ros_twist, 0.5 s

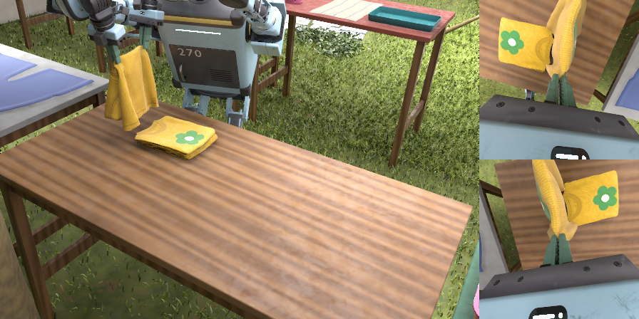R 475 -186 305, -24 8 -97, 26 97 1, 3. L 330 -147 308, 27 -8 -96, -26 -96 0, 5. Base. Camera 1834 495 881, -83 -16 -54, -21 98 3

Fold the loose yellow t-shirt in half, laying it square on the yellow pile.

right_twist: {linear: {x: 0.000, y: 0.000, z: 0.000}, angular: {x: 0.00, y: 0.00, z: 0.00}}
right_gripper: {position: 0.000}
left_twist: {linear: {x: 0.000, y: 0.000, z: 0.000}, angular: {x: 0.00, y: 0.00, z: 0.00}}
left_gripper: {position: 0.000}
cmd_vel: {linear: {x: -0.002, y: -0.042}, angular: {z: 0.018}}
